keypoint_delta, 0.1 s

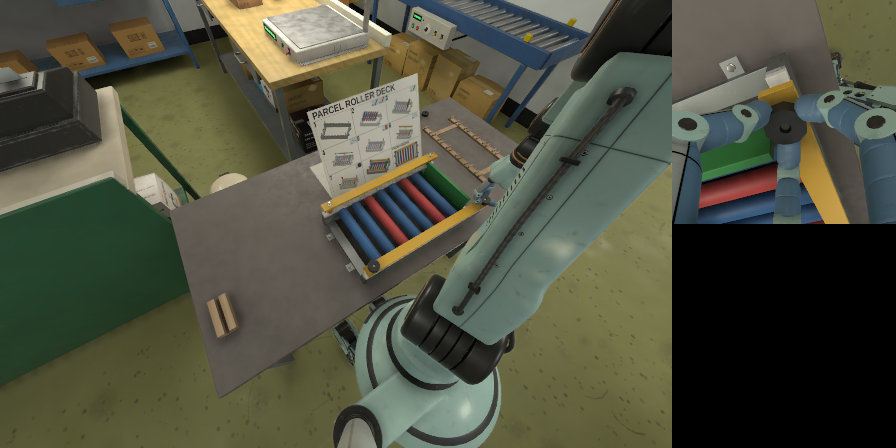R 442 537 395, 0 100 0, -36 0 -93, 23, tips 0 -18 145, 19 6 146, -15 13 146. Base. Head -31 60. Camera 645, 0 87 50, 100 0 0

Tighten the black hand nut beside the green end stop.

R500498499494500487505500515t500525485i463493477m526472476 E500500
